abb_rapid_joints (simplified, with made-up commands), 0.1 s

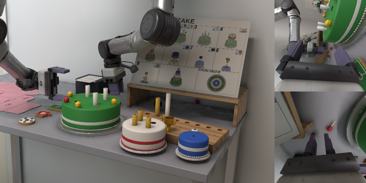R joints -31 -8 -18 103 -25 -80 -32, 167 -112 73, -2 -17 -99, -76 64 -9, 25. L joints -3 21 -40 68 103 -96 -37, 149 96 110, -64 -77 0, 0 0 -100, 94. Torso joints 607. Base. Camera -1219 235 465, 92 -29 -26, -29 -96 4
T_ROB_R: MoveAbsJ [-30.8,-8.0,-17.5,103.2,-25.3,-79.7,-32.0], v10, fine, tool0;
T_ROB_R: g_MoveTo 25.4;
T_ROB_L: MoveAbsJ [-2.6,21.1,-40.4,68.1,103.1,-96.2,-36.8], v10, fine, tool0;
T_ROB_L: g_MoveTo 94.0;
Set_torso [607.3];
Set_base [0.0,0.0,0.0];

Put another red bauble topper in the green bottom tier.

T_ROB_R: MoveAbsJ [-27.5,-8.1,-14.2,99.1,-24.4,-77.9,-29.5], v300, fine, tool0;
Set_base [0.0,-0.1,0.0];
